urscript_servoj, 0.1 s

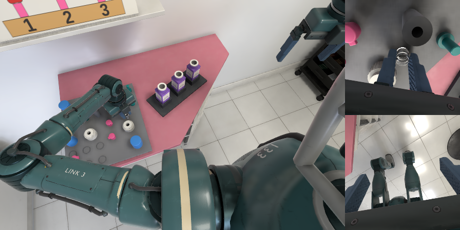R joints 129 38 -100 104 -57 97 -115, 392 -140 357, 0 0 -100, 0 -100 0, 110. L joints 74 79 -94 104 83 -72 66, 390 420 35, 0 -1 -100, 65 -76 1, 20. Torso joints 366. Base. Camera 54 235 705, 44 -2 -90, -4 -100 1
servoj([2.2433, 0.6562, -1.7404, 1.8094, -0.9995, 1.6897, -1.9996]) # right
rq_move(0) # right
servoj([1.2957, 1.3758, -1.6371, 1.8113, 1.4402, -1.2547, 1.1587]) # left
rq_move(209) # left
set_torso([0.366])
set_base([0.000, 0.000, 0.0000])

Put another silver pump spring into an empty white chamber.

servoj([1.3357, 1.3921, -1.5981, 1.8406, 1.4651, -1.3298, 1.1630]) # left
rq_move(220) # left
set_base([0.000, 0.000, 0.0001])
